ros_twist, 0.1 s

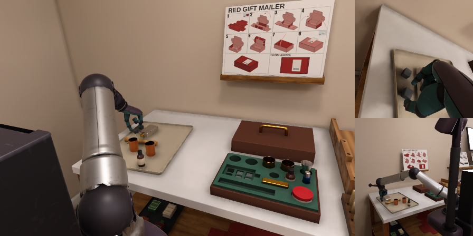R 657 365 38, 0 0 -100, 88 -47 0, 19, tips 15 23 124, 15 71 126, 6 43 74, -10 40 66, -21 39 59. Base. Camera -203 -313 521, 82 42 -39, 42 -90 -7

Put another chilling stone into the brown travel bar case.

twist: {linear: {x: 0.001, y: -0.006, z: -0.013}, angular: {x: 0.00, y: 0.00, z: 0.00}}
gripper: {position: 0.010}
thumb: {thumb_x: 0.000, thumb_y: 0.000, thumb_z: 0.000}
index: {index_x: 0.000, index_y: 0.000, index_z: 0.000}
middle: {middle_x: 0.000, middle_y: 0.000, middle_z: 0.000}
ring: {ring_x: 0.000, ring_y: 0.000, ring_z: 0.000}
little: {little_x: 0.000, little_y: 0.000, little_z: 0.000}
cmd_vel: {linear: {x: 0.000, y: 0.000}, angular: {z: 0.00}}
